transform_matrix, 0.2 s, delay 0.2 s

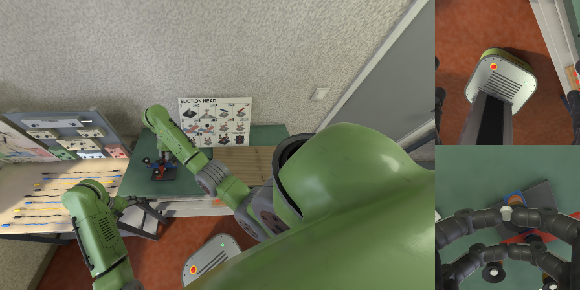R 564 -96 136, -1 -1 -100, -54 84 0, 6, tips 19 -12 130, 18 11 131, -18 6 129, -18 -6 129. L 435 191 70, 0 0 -100, 48 -88 0, 126, tips 18 74 147, 18 -74 147, -18 -74 147, -18 74 147. Base. Head -35 52. Camera 95 -43 746, 51 -36 -79, -57 -82 0
right matrix: -0.841 -0.541 -0.007 0.564 -0.541 0.841 -0.009 -0.096 0.011 -0.004 -1.000 0.136; gripper: 0.006; thumb: 0.019 -0.012 0.130; index: 0.018 0.011 0.131; middle: -0.018 0.006 0.129; ring: -0.018 -0.006 0.129
left matrix: 0.878 0.480 -0.001 0.435 0.480 -0.878 0.001 0.191 -0.001 -0.001 -1.000 0.070; gripper: 0.126; thumb: 0.018 0.074 0.147; index: 0.018 -0.074 0.147; middle: -0.018 -0.074 0.147; ring: -0.018 0.074 0.147
base: 0.000 0.000 0.000
head: -0.610 0.901

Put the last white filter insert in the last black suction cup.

right matrix: -0.840 -0.542 -0.001 0.572 -0.542 0.840 -0.002 -0.076 0.002 -0.001 -1.000 0.126; gripper: 0.000; thumb: 0.019 -0.008 0.128; index: 0.018 0.004 0.127; middle: -0.018 0.002 0.127; ring: -0.018 -0.002 0.127
left matrix: 0.878 0.480 -0.002 0.435 0.480 -0.878 0.000 0.191 -0.002 -0.001 -1.000 0.070
